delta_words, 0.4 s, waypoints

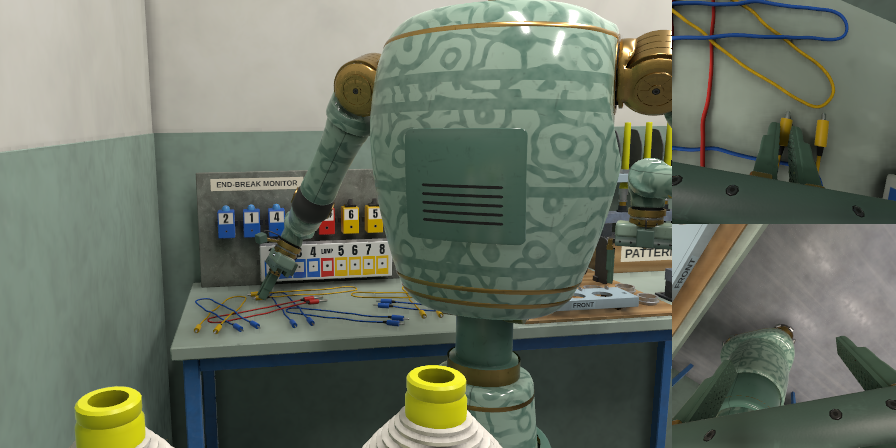R 634 337 1250, 0 100 0, 89 0 -45, 110. L -199 453 1586, -48 86 -14, -28 0 96, 11. Base. Camera 470, 0 17 99, 100 1 0

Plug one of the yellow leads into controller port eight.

R right 0 L right 40 up 46 near 12 cw 6 close 11 B500500500
